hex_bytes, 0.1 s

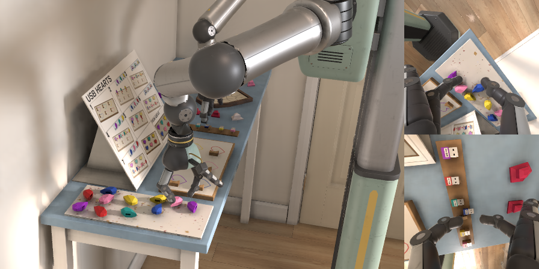R 61 833 1821, 3 99 11, 25 -11 96, 27, tips 0 -24 129, 23 97 134, 0 21 131, -23 102 130. L -12 776 1235, 4 100 2, -84 5 -54, 34, tips 0 27 145, 23 -101 131, 0 -25 147, -23 -100 132. Base. Camera 1669, 2 44 90, 100 -5 0

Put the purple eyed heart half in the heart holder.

8067F78448008027E4C85800800800800800800800800800800800800800800800800800800BA3800800800800800800800800800800800800800800800
